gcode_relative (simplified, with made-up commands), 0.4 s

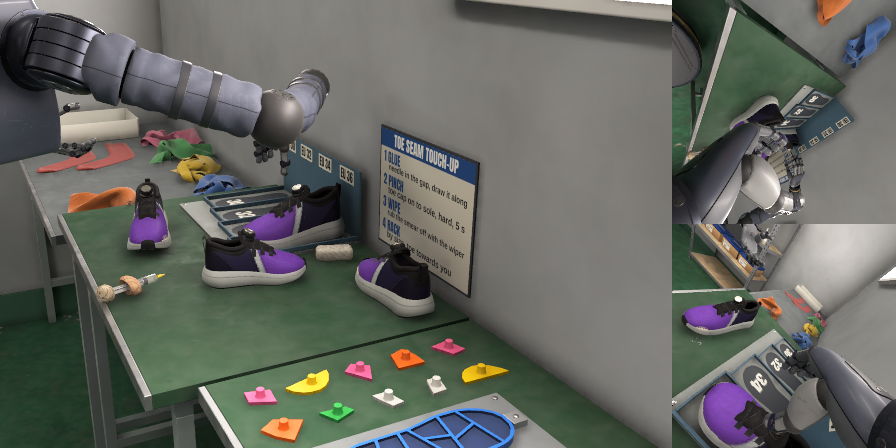R 591 -188 1052, 5 10 -99, 25 96 11, 71, tips 15 6 125, 21 93 126, 4 92 125, -13 95 121, -28 96 107. L 449 272 1103, 61 -72 33, -15 31 94, 73, tips 15 -3 124, 21 -91 125, 4 -91 125, -12 -91 121, -27 -89 109. Base. Camera -666 -1238 1504, 77 54 -34, 57 -82 0

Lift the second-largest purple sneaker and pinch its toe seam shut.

T1 G91 G1 X-40.5 Y74.5 Z17.6 A-1.9 B0.0 C17.3 S79.8
T1 M100 (thumb) -0.1 -16.8 -1.7
T1 M100 (index) 0.0 6.7 -1.4
T1 M100 (middle) 0.0 5.0 0.0
